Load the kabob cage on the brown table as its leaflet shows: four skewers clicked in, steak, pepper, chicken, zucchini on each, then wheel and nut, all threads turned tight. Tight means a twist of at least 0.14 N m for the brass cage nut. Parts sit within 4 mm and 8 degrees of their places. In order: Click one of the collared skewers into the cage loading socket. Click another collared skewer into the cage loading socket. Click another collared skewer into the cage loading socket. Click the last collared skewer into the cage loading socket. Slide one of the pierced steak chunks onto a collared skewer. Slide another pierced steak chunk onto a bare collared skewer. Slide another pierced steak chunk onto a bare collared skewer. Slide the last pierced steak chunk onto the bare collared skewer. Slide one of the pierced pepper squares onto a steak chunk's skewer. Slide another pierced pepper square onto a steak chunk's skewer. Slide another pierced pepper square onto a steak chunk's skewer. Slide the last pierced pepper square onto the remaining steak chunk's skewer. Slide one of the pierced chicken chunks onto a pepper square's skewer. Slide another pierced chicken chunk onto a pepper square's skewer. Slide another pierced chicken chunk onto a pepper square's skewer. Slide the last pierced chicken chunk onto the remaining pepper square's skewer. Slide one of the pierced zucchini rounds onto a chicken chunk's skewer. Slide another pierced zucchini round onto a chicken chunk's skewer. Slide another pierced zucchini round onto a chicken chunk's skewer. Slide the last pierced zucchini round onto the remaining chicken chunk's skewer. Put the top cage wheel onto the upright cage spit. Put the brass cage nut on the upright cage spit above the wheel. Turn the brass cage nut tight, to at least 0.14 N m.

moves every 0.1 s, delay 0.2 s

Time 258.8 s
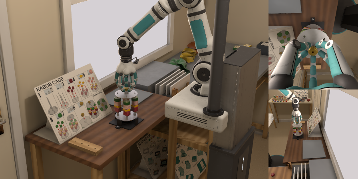C523 R492709742500600500522500402032t500476647i523493647m514519647r486519646l477492647e565584711

R501499500500452501500
R501499500500470501500
R502499500500490500500
hold
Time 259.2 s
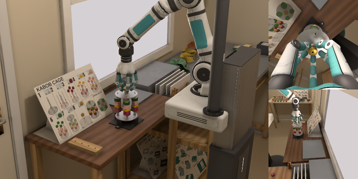C523 R492709742500600500581500441032t500476647i523493647m514519647r486519646l477492647e566584711

hold
R501499501500501500500t500502500i498501500m499499500r501499500l502501500
R501499501500502500500t500506500i495502500m497496500r503496500l505502500
R502499501500503500500
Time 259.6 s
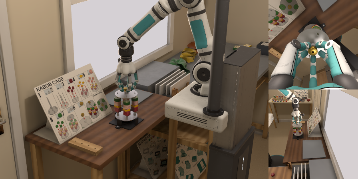C523 R492709742500600500582500443032t500477647i523493647m514519647r486519646l477492647e566584711

R502499500500506500500t500506500i494501500m497496500r503496500l505502500
R502499500500523500500t500500499i499500499m497496500r500499500l500500499
R502500500500542500500t500504498i496501498m498498498r502497498l504501498
R502500500500550501500t500507496i492503495m495494496r504493496l509502496
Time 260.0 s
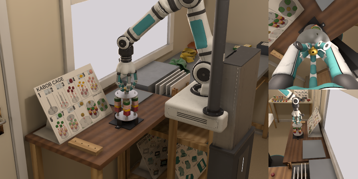C523 R492709742501600500571500430025t500480648i519494648m512516647r488517647l480494648e566584711

R502499500500551501500t500511495i488505494m493492494r507490494l513504494
R502499500500551500500t500511495i487505493m492490494r507489494l514504493
R502499500500551500500
R502499500500551500500
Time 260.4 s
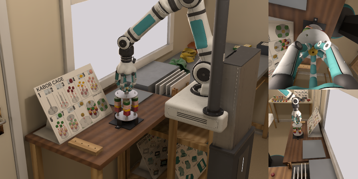C523 R492709742500600500503500400023t500481647i518494646m511515646r489516646l481494647e566584711

R502499500500551500500i488504494
R502499501500551500500
R502499501500551500500
R502499500500551500500
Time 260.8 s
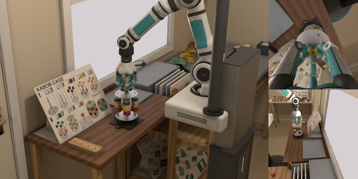C523 R492709742500600500432500427023t500481647i518495646m511516647r489516647l481494647e566584711

R502499500500551500500
R502499501500552501500
R502499501500552501500
R502499501500551500500m493489493r506487493l513502494
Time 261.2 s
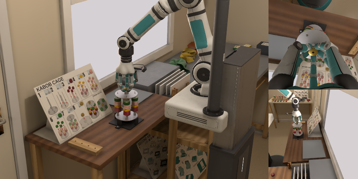C523 R492709742500600500400500496023t500482647i518495647m511516647r489517647l481494647e566584711

R502499501500551500500
R502499500500551500500
R502499500500551500500
R502499501500551500500
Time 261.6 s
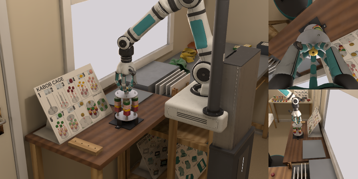C523 R492709742500600500426500567023t500482647i518495647m512515647r489516647l481494647e566584711

R502499501500551500500
R502499500500551500500
R502499500500551500500
R502499500500551500500
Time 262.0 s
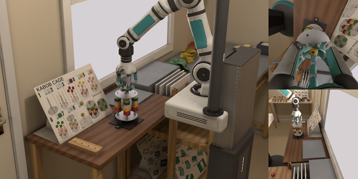C523 R492709742500600500494500600022t500481647i518494647m512515646r489516646l481494647e565584711

R502499501500552500500
R502499501500552500500
R502499500500551500500
R502499500500551500500
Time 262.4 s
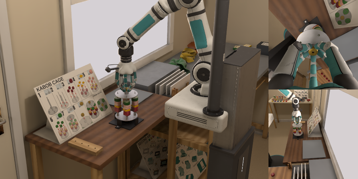C523 R492710742500600500566500575022t500481647i518494647m511515646r489516646l481494647e565584711

R502499500500551500500
R502499500501551500500
R502499500501548500500
R502499500500530500500
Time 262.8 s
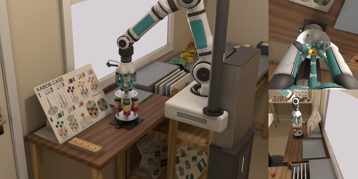C523 R492710742500600500600500507022t500481647i518494647m511515646r489516646l481494647e565584711

hold
Ri488505493m492490493r505488493l512504493
hold
Rt500507496i491504495m494493495r504491495l509503495
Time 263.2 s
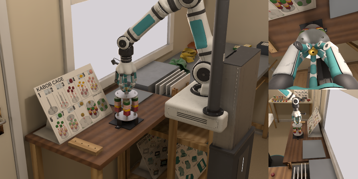C523 R492710742500600500598500480022t500481647i518494647m511515646r489516646l481494647e565584711

R502499500500499500500t500502499i497501499m498497499r502497499l503501499
R502499500500498500500t500499500i500499500m501500500r500501500l500500501
R502499500500497500500i501500500l499500500
R502499500500494500500i501500500m501501500r500501500
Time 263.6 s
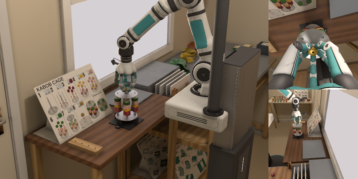C523 R492710742500600500598500482024t500480647i519494647m512516647r488516647l480493647e565584711

R502499500500477500500t500500499r500501500
R502499500500459500500t500497500i502499500m502502500r498502500l498499500
R502499500500451500500t500496500i504498500m502503500r497503500l496499500
R502499500500449500500t500496500r498502500l497499500
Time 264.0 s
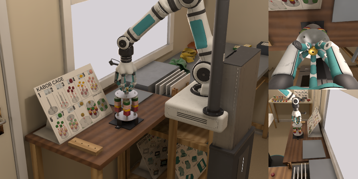C523 R492709742501600500599499516028t500478647i521494647m513517647r488518647l479493647e565584711

R501499501500449500500t500499500m501501500
R501499501499449500500i500500499
R501499501499449500500
R502499501500449501500t500501500m500501500
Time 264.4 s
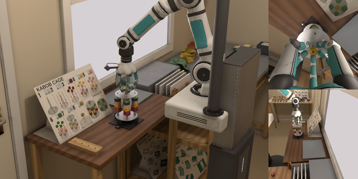C523 R492709742501600500559499581033t500475647i524492647m514519647r486520647l476492647e565584711

R502499500500449501500t500500499
R501499500500449500500t500500499
R501499500500449500500
R501500501500449500500
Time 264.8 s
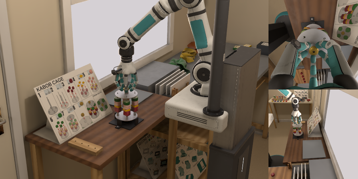C523 R492709742500600500485500599033t500475647i523493646m514520647r486520647l476492647e566584711

R502499501500449500500
R501499500500449500500
R501499500500449500500
R501499500500448500500
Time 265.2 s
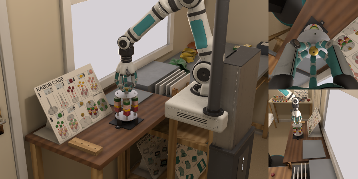C523 R492709742500600500420500560033t500475646i523493646m514520647r486520647l476492647e566584711

R502499501500449500500
R502499501500449500500
R502499500500449500500
R501499500500449500500
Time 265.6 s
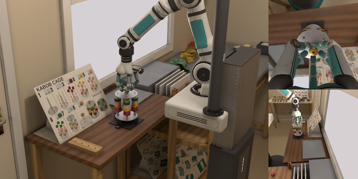C523 R492709742500600500401500486033t500475646i523493646m514520647r486520647l476492647e566584711

R501500500500449500500
R502500500500449500500
R502499501500449500500
R501499501500449500500
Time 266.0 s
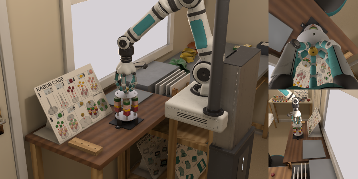C523 R492710742500600500439500421033t500475646i523493646m514520647r486520647l476492647e566584711

R501499500500449500500
R502499500500449500500
R502499500500449500500
R502499500500449500500
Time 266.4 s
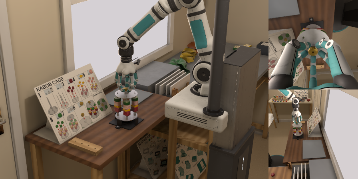C523 R492709742500600500512500401033t500475646i523493646m514520647r486520647l476492647e565584711

R501499500500449500500
R501499501500452500500
R502499501500470501500
hold
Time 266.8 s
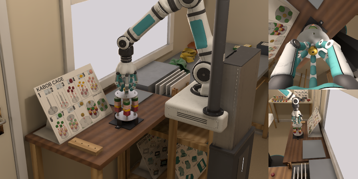C523 R492709742501600500577500436033t500475646i523493646m514520647r486520647l476492647e565584711

R502499500500499500500
hold
Rt500501500i499500500m499498500r501498500l503501499
R501500501500501500500t500505500i496501500m497496500r503496500l506502499
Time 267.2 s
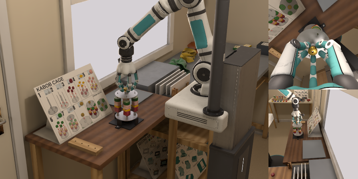C523 R492709742500600500583500444033t500475646i523493646m514520647r486520647l476492647e566584711

R501499501500502500500m497496500r503496500
R502499500500503500500t500505500i496501500m497495500r503496500l504502500
R502499500500506500500t500500499i496501500m497495500l499500500
R502499500500523500500t500501499i500501500m499499499r501498499l501500499
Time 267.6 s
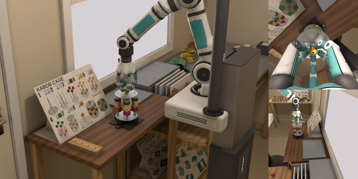C523 R492709742501600500581500441025t500479647i520493646m512516647r488516647l480493647e565584711

R502500501500542501500t500505498i496502498m496496497r504495497l507502497
R502500501500550501500t500508496i492504495m494493494r506491494l512503494
R502499500500551500500t500510496i488504494m492490493r507488493l514504493
R501499500500551500500i489504494l514503493
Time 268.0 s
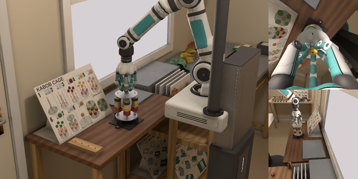C523 R492710742500600500540500409023t500480646i519494646m511515647r489516647l480494647e566584711

R502499501500551500500
R502499501500551500500
R502499501500551500500
R502499500500551500500
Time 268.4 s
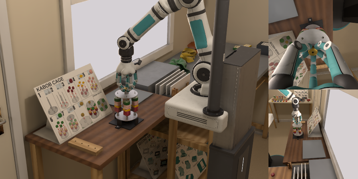C523 R492710742500600500465500406022t500481646i518494646m511515646r489516647l481494646e565584711

R502499500500551500500
R502499501500551500500
R502499501500551500500
R502499500500552500500
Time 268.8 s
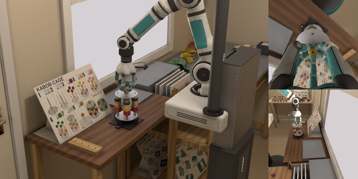C523 R492710742500600500409500458022t500481646i518494646m511515646r489516647l481494646e565584711

R502499500500552500500
R502499501500551501500
R502499501500551501500m492491494r505487493l513502494
R502499500500551500500
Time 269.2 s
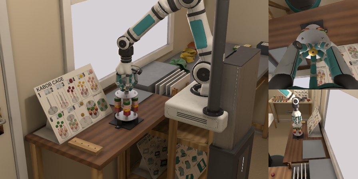C523 R492710742500600500406500534022t500481646i518494646m511515646r489516647l481494646e566584711

R502499500500551500500
R503499500500551500500
R503499500500551500500
R502499500500551500500
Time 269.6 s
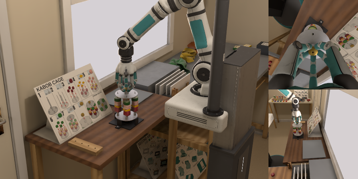C523 R492710742500600500457500590022t500481646i518494646m511515646r489515647l481494646e566584711

R502499500500551500500
R502499500500551500500
R502499500500551500500
R502499500500551501500
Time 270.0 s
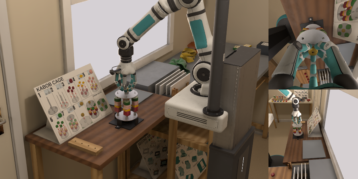C523 R492710742500600500533500595022t500481646i518494646m511515646r489515647l481494646e565584711

R502499500500552501500
R502499500500552500500
R502499500500551500500
R502499500500551500500
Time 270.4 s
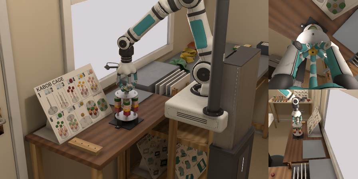C523 R492710742500600500590500544022t500480647i518494646m511515646r489515647l481493647e565584711

R502499500500548500500
R502499500500529500500
R502499500500510500500
hold
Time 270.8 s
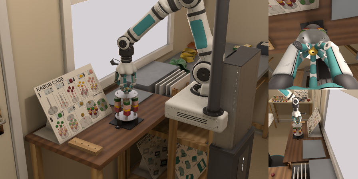C523 R492710742500600500598500482022t500480647i518494646m511515646r489515647l481493647e565584711

hold
R502499500500498500500t500507497i492502496m495493496r505491495l510503495
Rt500502499i497501499m498498499r502497499l503501499
R502499500500498500500t500499500i501500500m500501500r500501500l499500500
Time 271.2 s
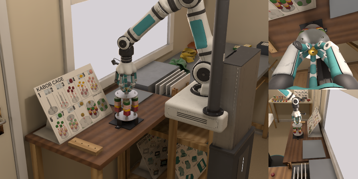C523 R492710742500600500598500481022t500480647i518494646m511515646r489515647l481493647e565584711

R502499500500494500500
R501499500500476500500m501501500r499501500
R501499500500458500500t500499500i501500500l499500500
R502499500500451500500t500498500i503499500m502502500r498502500l497499500
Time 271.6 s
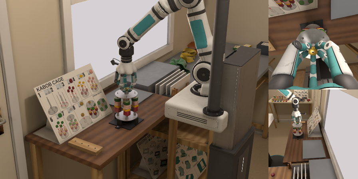C523 R492710742500600500600500498026t500478647i520494646m511517647r488516647l479493647e565584711

R502499500500449500500t500497499i503498499r498502499
R501499501500449500500
R501499501500449500500t500499500i501499500m501501500r499502500
R502499500500449500500i500500501m501501500
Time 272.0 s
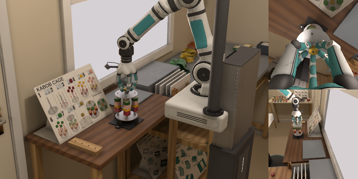C523 R492710742500600500573499568031t500476646i523493646m513518647r486518646l477492647e565584711

R502499500500449500500
R501499501499449500500m501501500
R501499501499449500500
R502500501500449500500
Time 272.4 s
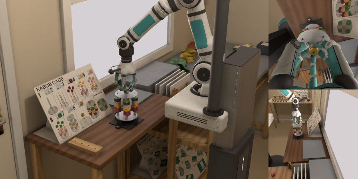C523 R492710742500600500505500600033t500475647i523492646m514519647r486519647l476492647e565584711

R502500500500449500500
R501499500500449500500
R501499500500449501500
R501499500500449500500
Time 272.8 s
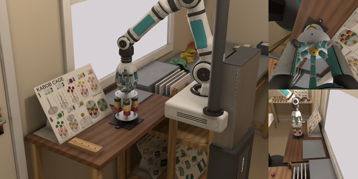C523 R492710742500600500433500574033t500475647i523492646m514520647r486519647l476492647e565584711

R502499501500449500500
R501499501500449500500
R502499500500449500500
R502499500500449500500
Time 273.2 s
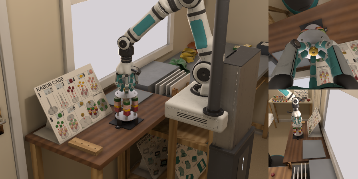C523 R492710742500600500400500506033t500475647i523492646m514520647r486519647l476492647e566584711

R501499500500449500500
R501499501500449500500
R501499501500449500500
R502499500500449500500
